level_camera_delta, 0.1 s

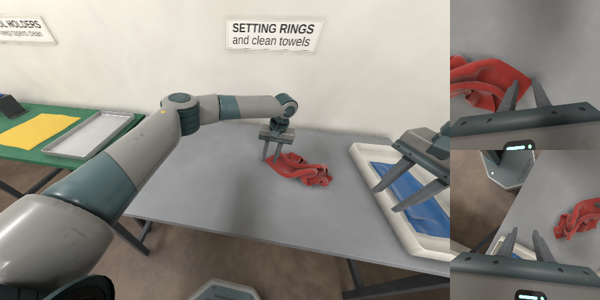R 405 353 205, 0 100 0, -22 0 97, 42. L 199 517 493, 0 100 0, -96 0 28, 36. Base. Camera 1351, 0 68 73, 100 0 0

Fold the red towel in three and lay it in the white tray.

R500500500 L502503499501500500494 B500500500
